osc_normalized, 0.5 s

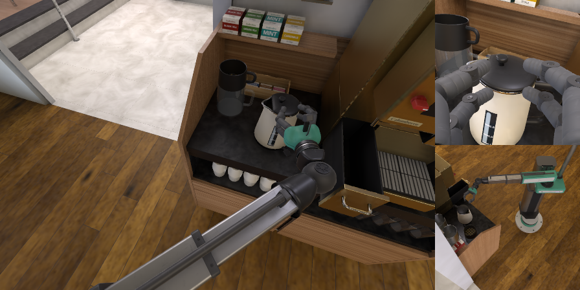R 337 -907 246, 87 -45 -18, -43 -89 17, 34, tips 18 -25 146, 18 25 147, -18 25 146, -18 -25 146. Camera 55 -499 703, 50 -25 -83, -44 -90 1

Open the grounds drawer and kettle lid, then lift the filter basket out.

[0.246, -0.060, 0.066, 0.201, -0.183, -0.024, 0.46, 0.000, 0.000, 0.000, 0.000, 0.000, 0.000, 0.000, 0.000, 0.000, 0.000, 0.000, 0.000]
